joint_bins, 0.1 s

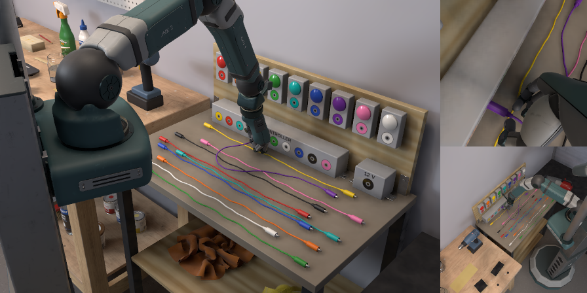R joints -31 68 81 22 113, 569 331 885, 3 66 -75, 18 -74 -64, 7, tips 18 31 107, 18 63 108, 6 43 74. Torso joints 824. Base. Camera -62 -852 1656, 35 79 -51, 91 -41 -1

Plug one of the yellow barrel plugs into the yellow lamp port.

130 118 142 123 121 20 128 128 128 128 128 128 128 128 128 128 128 128 128
